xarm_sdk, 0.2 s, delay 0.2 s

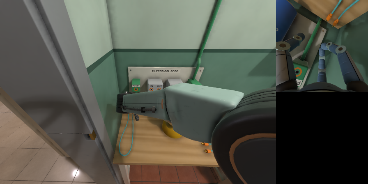R 558 274 161, 74 0 -67, 0 100 0, 33, tips 0 -57 149, 5 2 144, -9 5 147. Base. Camera 93 213 580, 82 3 -57, 4 -100 0
arm.set_servo_cartesian([557.8, 274.4, 161.4, -179.8, 47.7, -179.6])
arm.set_gripper_position(196)
arm.move_thumb(0.0, -57.1, 148.6)
arm.move_index(4.9, 2.4, 144.5)
arm.move_middle(-9.3, 5.4, 146.8)
base.move(0.0, 0.0, 0.0)

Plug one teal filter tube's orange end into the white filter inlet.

arm.set_servo_cartesian([556.7, 274.4, 127.0, -179.8, 47.7, -179.7])
arm.set_gripper_position(189)
arm.move_thumb(0.0, -57.3, 148.6)
arm.move_index(4.2, 2.0, 143.8)
arm.move_middle(-9.1, 5.4, 146.9)
base.move(0.1, -0.1, 0.0)
